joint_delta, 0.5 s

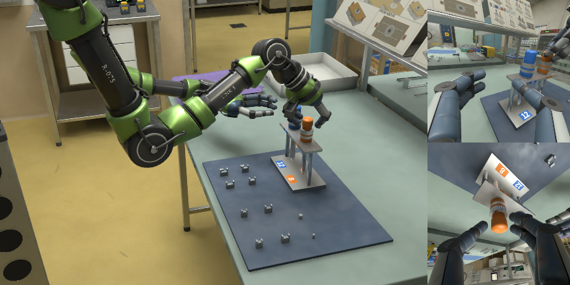R joints 3 12 107 -21 -78 -114, 640 -256 204, 40 23 -89, -46 89 2, 37, tips 0 -28 146, 12 26 147, -12 27 147. L joints -9 20 53 94 -78 -17, 664 -63 157, 69 -72 0, -72 -69 0, 45, tips 0 31 145, 12 -30 146, -12 -30 146. Torso joints 739. Base. Camera -81 -1025 735, 43 75 -50, 86 -51 -2

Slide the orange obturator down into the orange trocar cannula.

R500510528502464486499t500500500i500500500m500500500 L500500500500500500501t500500500i500500500m500499500
